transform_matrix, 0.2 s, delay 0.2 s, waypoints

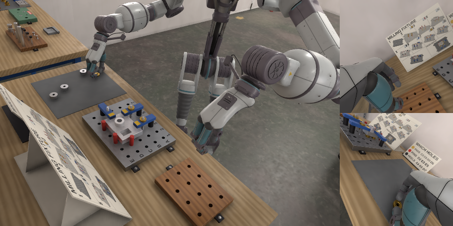R 71 -557 -1, 7 -2 -100, 94 -33 7, 9, tips 24 36 133, 26 76 135, 9 55 85. L 666 -85 227, 0 0 -100, -71 71 0, 28, tips 22 -34 153, 34 -82 155, 9 -82 154. Camera 1188 -231 755, -76 4 -64, -4 99 12
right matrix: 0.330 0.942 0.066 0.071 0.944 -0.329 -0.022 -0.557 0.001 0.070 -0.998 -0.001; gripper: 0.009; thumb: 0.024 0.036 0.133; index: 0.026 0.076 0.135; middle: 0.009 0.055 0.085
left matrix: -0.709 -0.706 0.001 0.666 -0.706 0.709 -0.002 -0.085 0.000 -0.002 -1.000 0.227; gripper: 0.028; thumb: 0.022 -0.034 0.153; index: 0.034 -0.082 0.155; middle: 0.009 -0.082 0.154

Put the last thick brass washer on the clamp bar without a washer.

right matrix: 0.322 0.944 0.069 0.075 0.947 -0.322 -0.022 -0.557 0.001 0.072 -0.997 0.017; gripper: 0.000; thumb: 0.025 0.049 0.128; index: 0.029 0.062 0.129; middle: 0.009 0.056 0.078
left matrix: -0.710 -0.704 0.003 0.666 -0.704 0.710 -0.006 -0.085 0.002 -0.006 -1.000 0.226; thumb: 0.021 -0.034 0.153
